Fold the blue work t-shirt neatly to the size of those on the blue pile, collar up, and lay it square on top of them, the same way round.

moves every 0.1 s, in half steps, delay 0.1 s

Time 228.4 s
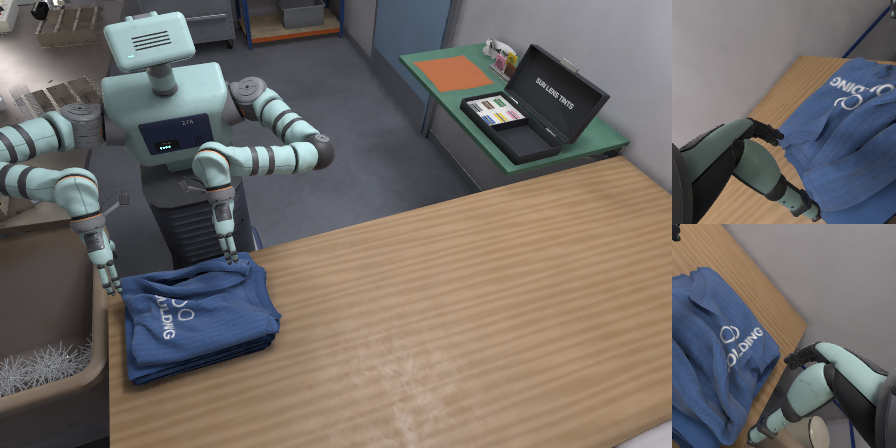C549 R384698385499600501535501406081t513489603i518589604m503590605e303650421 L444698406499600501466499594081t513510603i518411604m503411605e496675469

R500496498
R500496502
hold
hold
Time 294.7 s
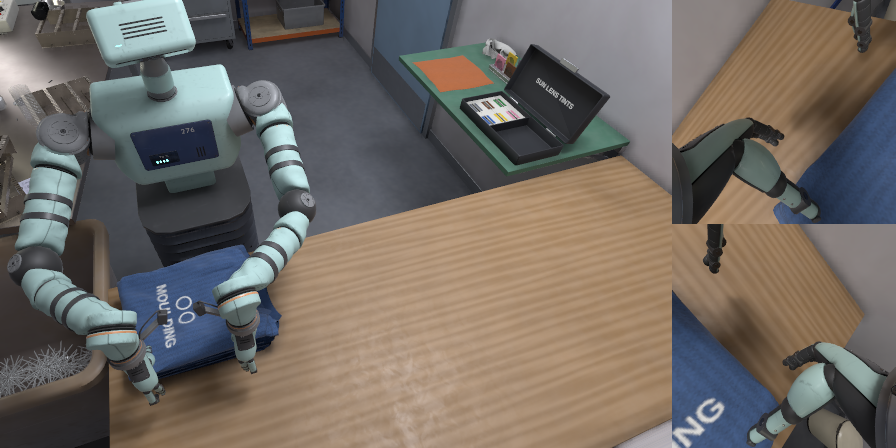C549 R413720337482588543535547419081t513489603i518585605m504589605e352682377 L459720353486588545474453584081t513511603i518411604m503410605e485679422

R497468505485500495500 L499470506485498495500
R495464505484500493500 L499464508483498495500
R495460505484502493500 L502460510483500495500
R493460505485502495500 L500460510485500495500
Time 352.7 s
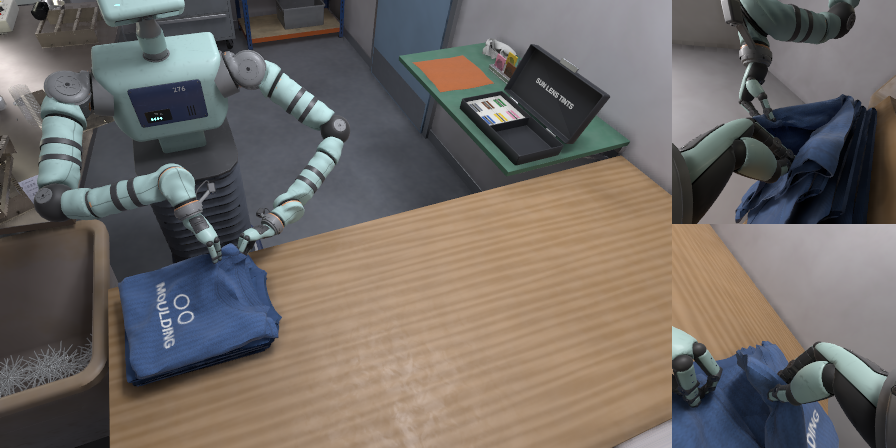C549 R436706404512598483557479421001t513530606i518544606m504544607e343681423 L445727417456564438536576553000t511461602i519462604m503459605e508691515

Lt506470480i496520487m502514492
L498500502i496518489
Li497519487
Lt507471481i497520487
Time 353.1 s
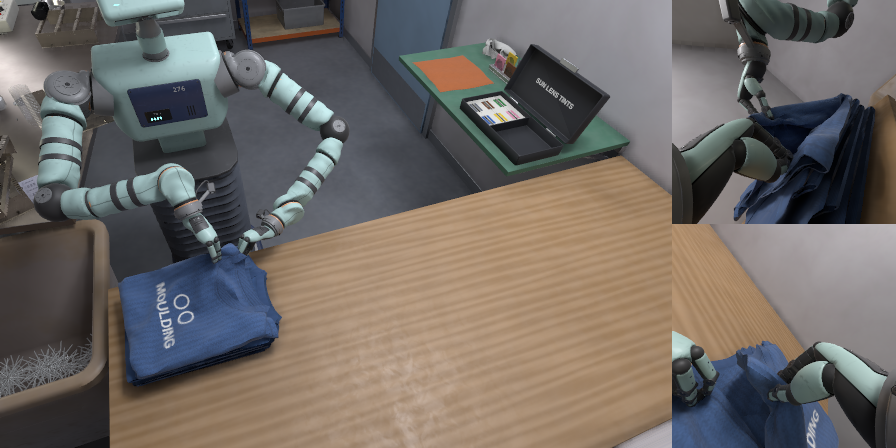C549 R436706404512598483557479421001t513530606i518544606m504544607e343681423 L445728417455564438536577553000t511459602i517464603m504460605e508691514

hold
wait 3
L500500498
L499500496500500498500
L501500492
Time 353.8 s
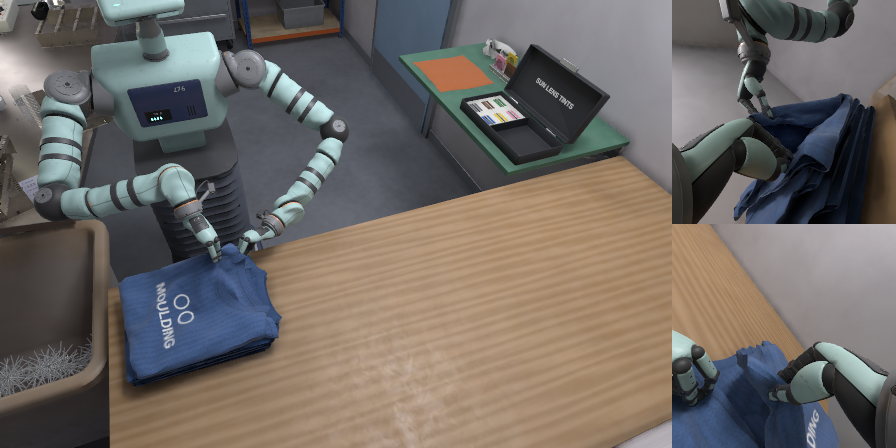C549 R436706404512598483557479421001t513530606i518544606m504544607e343681423 L445728417456564438536577553000t511458601i517464603m503460605e508691514

L502500489
L502500489
L502500487
L502500487500502500500
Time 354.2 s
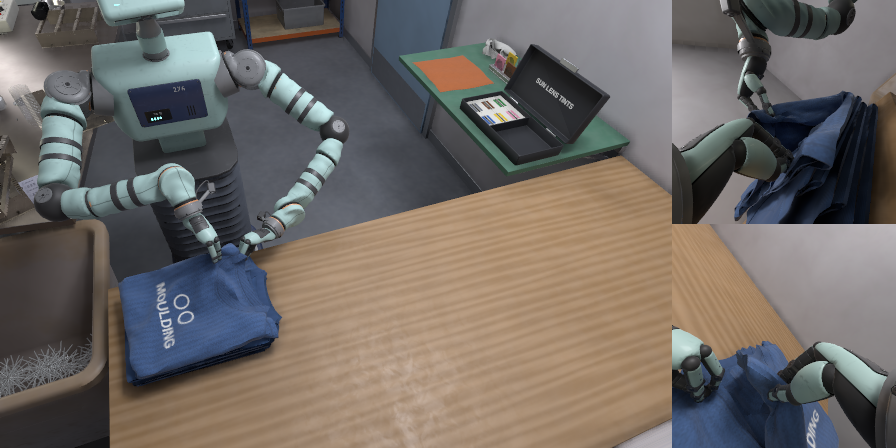C549 R436706404512598483557479421001t513530606i518544606m504544607e343681423 L446728415456564438537576553000t511458601i517464603m503460605e507690512

L502500487
L501500486500502498500
L501500486
L502502487
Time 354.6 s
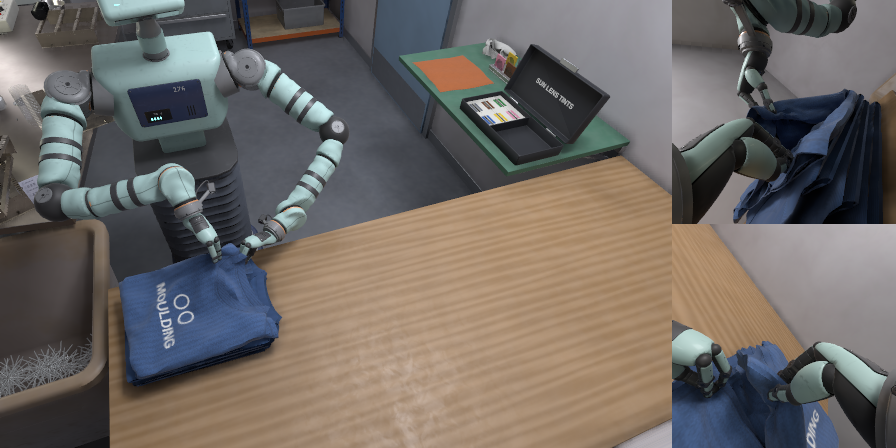C549 R436706404512598483557479421001t513530606i518544606m504544607e343681423 L446728412455564438538577552000t511458601i517464603m503460605e507688509

L502502489
L502500487
L502502487
L500502490500502498500
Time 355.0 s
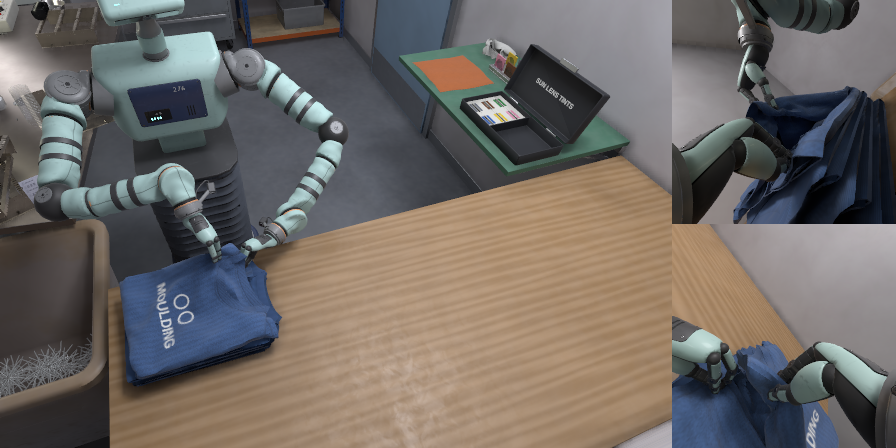C549 R436706404512598483557479421001t513530606i518544606m504544607e343681423 L447728410455564438538577552000t511458601i517465603m503460605e507687506

L501502494
hold
L500502498
hold
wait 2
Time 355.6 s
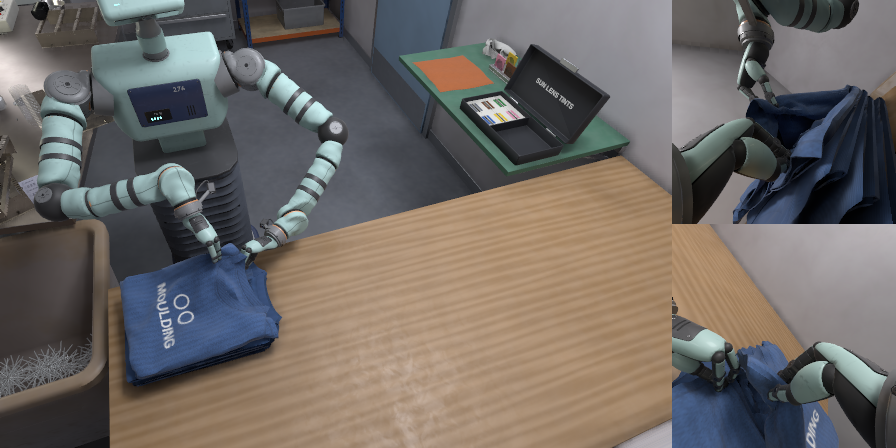C549 R436706404512598483557479421001t513530606i518544606m504544607e343681423 L447728408455564438539576551000t511458601i517465603m503460605e506686505

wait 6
L500502498
L499502496
L499504494
L501504494
L501504494500500500500
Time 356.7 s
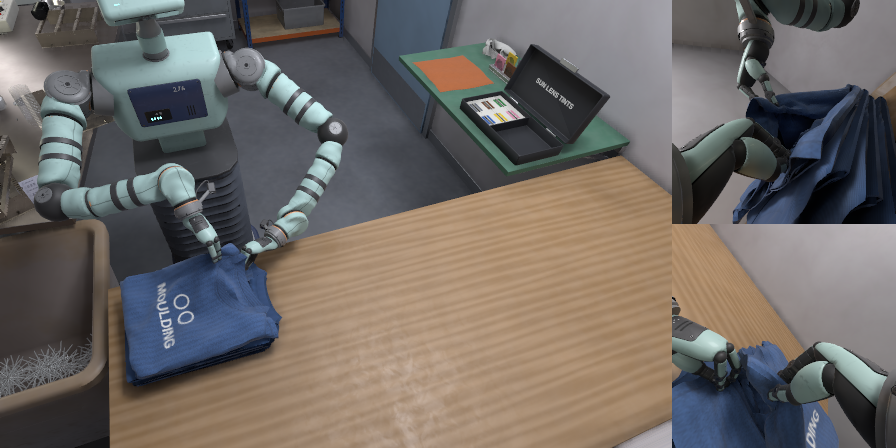C549 R436706404512598483557479421001t513530606i518544606m504544607e343681423 L447728408455564438539577551000t511458601i517465603m503460605e506686504

L499504494
L501504494500498500500
L501504494
hold
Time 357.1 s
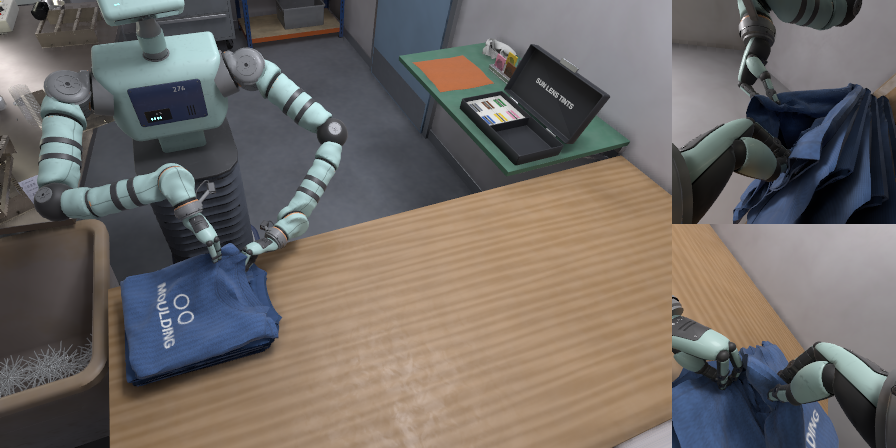C549 R436706404512598483557479421001t513530606i518544606m504544607e343681423 L448728407454564438538577551000t511458601i517465603m503460605e506686503

L499502496
L501498496
L501494496
L500486498500500500500
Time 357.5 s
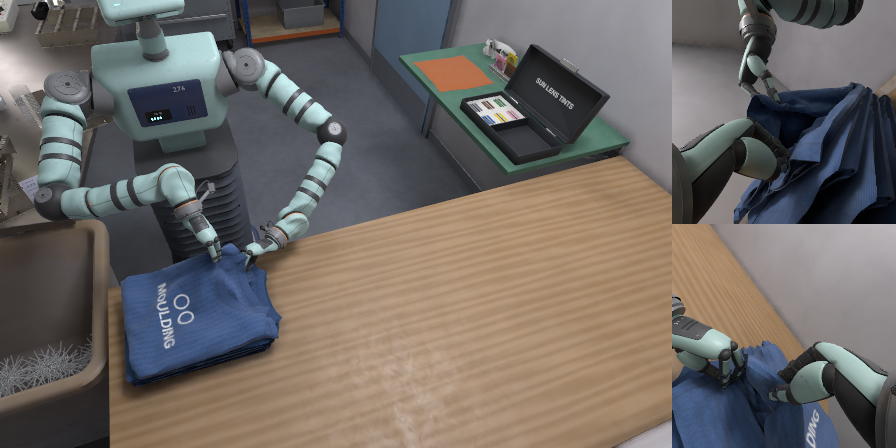C549 R436706404512598483557479421001t513530606i518544606m504544607e343681423 L448728406455564438538577552000t511458601i517465603m503460605e506686503

L498480500
L498480502
L499482504
L504486509i497518488
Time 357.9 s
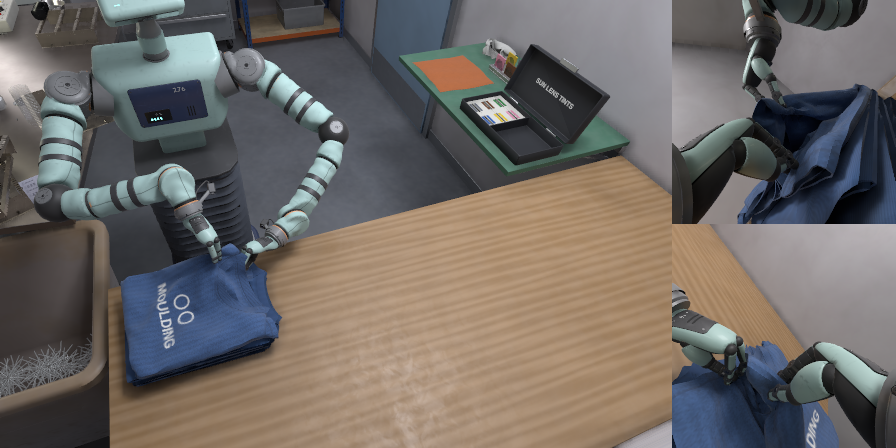C549 R436706404512598483557479420001t513530606i518544606m504544607e343681423 L448725406454564438538577552000t511457601i517467602m503460605e506684503

L508488513502498498500t506474483
L513490518504496497500t506475483
L516490521504496497500
L516488523504496497500
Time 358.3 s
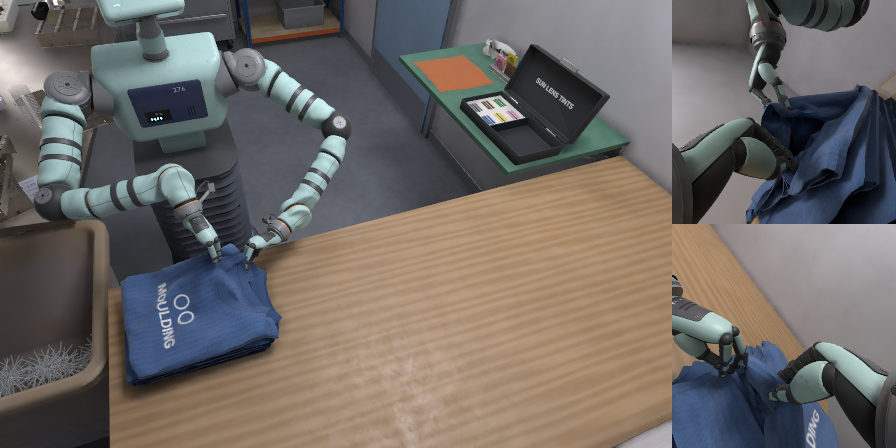C549 R436706404512598483557479421001t513530606i518544606m504544607e343681423 L451723409457566439538575554000t511455600i517466602m503460606e509683507

L514488524504496497500
L514486522502496498500
L514486524504494497500
L514484524504494497500
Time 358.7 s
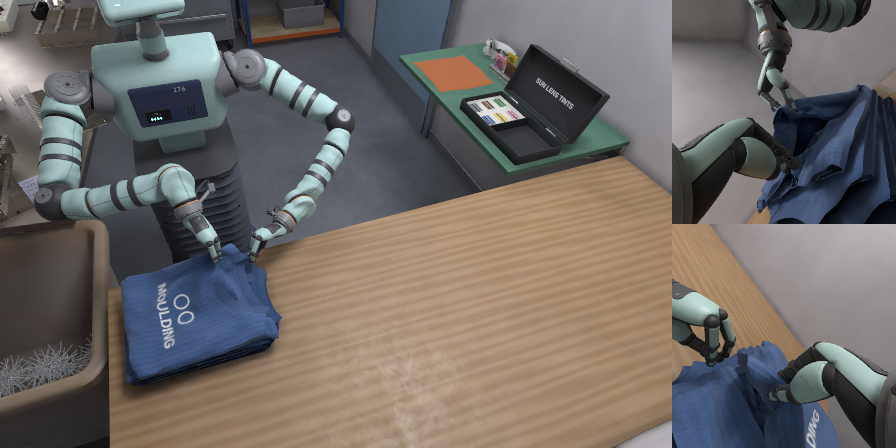C549 R436706404512598483557479421001t513530606i518544606m504544607e343681423 L455721413460568439537573557000t511455600i517466602m503460606e512682513

L514484524504494497500
L514484524504494499500t502496499i500501499m501504497
L512484524504494499500t502499501i500499499m500502498
L512484522504494497500t501502503i501497499m500501498
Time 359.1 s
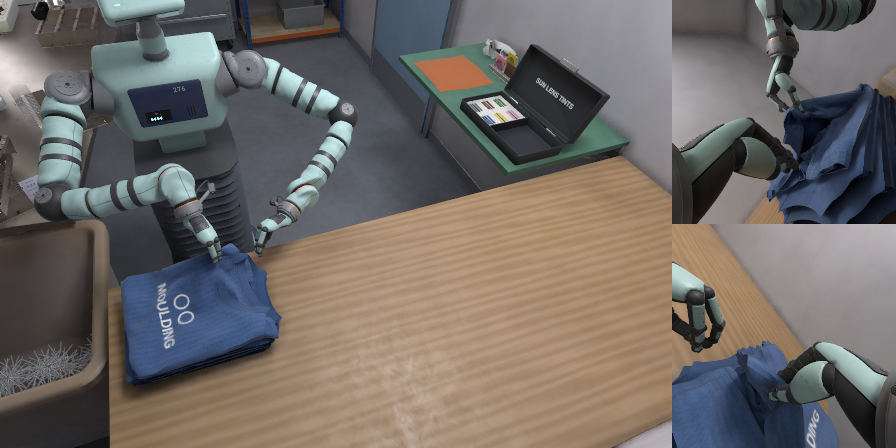C549 R436706404512598483557479421001t513530606i518544606m504544607e343681423 L459718419464571439536571561000t512455601i517466602m503459606e514682521

L512486520504494497500t501499501i501500499m500504498
L509486519502494498500t500507503i502496501m501502499
L509486517502496498500i501497502
L504490511502498500500t499507502
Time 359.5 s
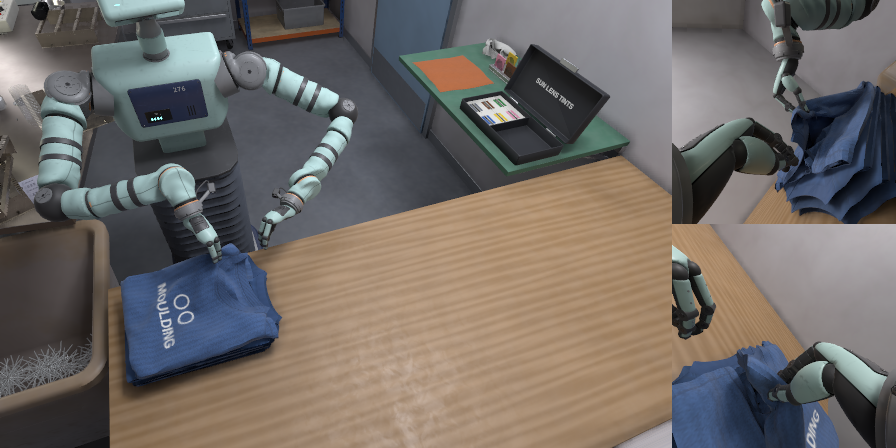C549 R436706404512598483557479421001t513530606i518544606m504544607e343681423 L462716423468573439534569564000t512455602i519462602m503457606e514684528

Lt498507502i501498501m500502499
hold
Li502498501
Lt497507502
hold
Li501498501
hold
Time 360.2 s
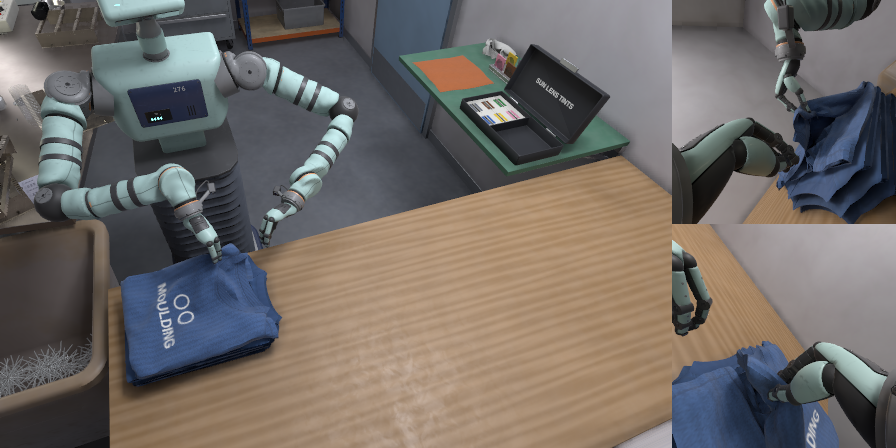C549 R436706404512598483557479421001t513530606i518544606m504544607e343681423 L463715424468573440534568565000t512457603i521461604m503458606e514684530

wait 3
Li501498501
R497500505
R497504509500500498500
R496504511
R496506511498500498500 Lt497506501
R496508513
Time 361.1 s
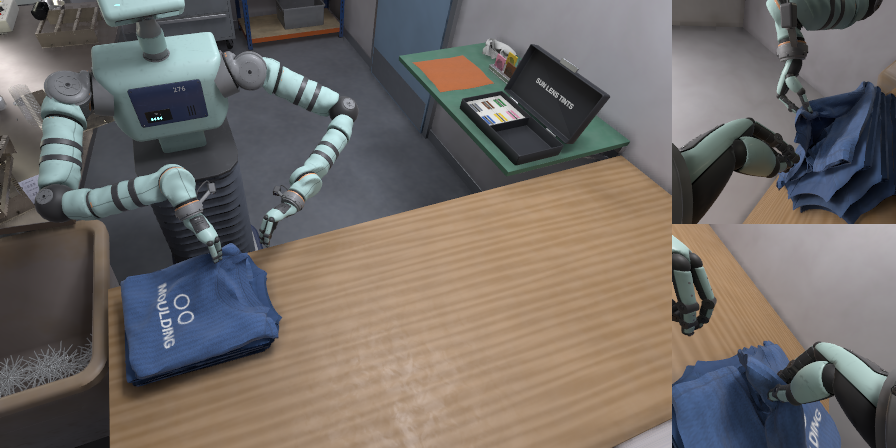C549 R436707405512598483557479420001t513530606i518544606m504544607e343682423 L463715424468573440534568565000t512458603i521460604m503458606e514684530

R496508513
R496508513500500498500 Lt497504501i501500500
R497510515498500498500e498506500 Lt497504501
R497512515498500498500
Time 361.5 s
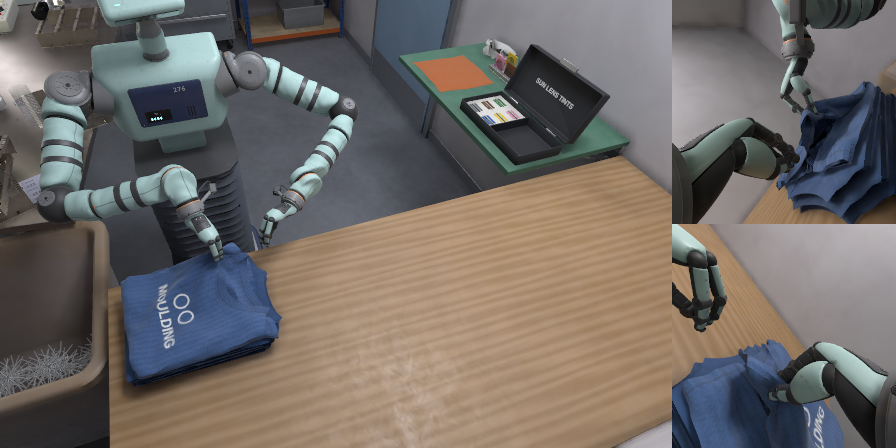C549 R436710407513597482557478421001t513530606i518544606m504544607e343684424 L463715424468573440534568565000t512458602i521460604m503458606e514684530

R499512514498500498500
R499510514498500498500 Li499500500
R497512515498502498500
R497512517497502496500
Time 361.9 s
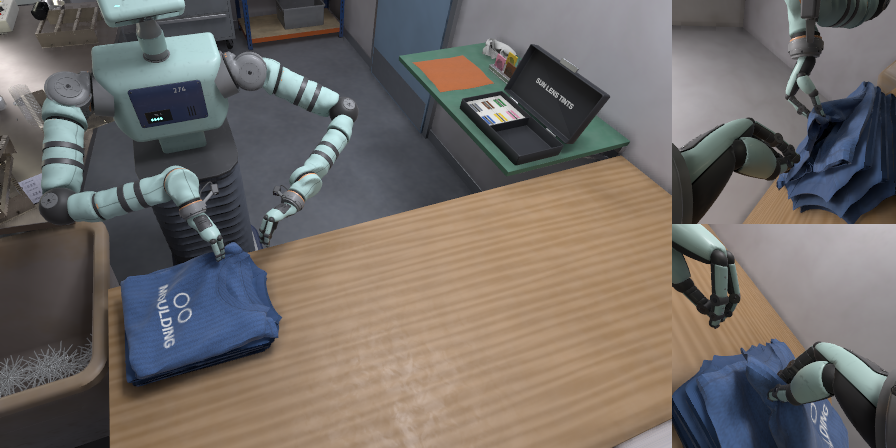C549 R436713410514597480556476421001t513530606i518544606m504545607e343686425 L463715424468573440534568565000t512458602i522460604m503458606e514684530

R497512517
R498512513498502498500
R498512511498502498500
R499512506
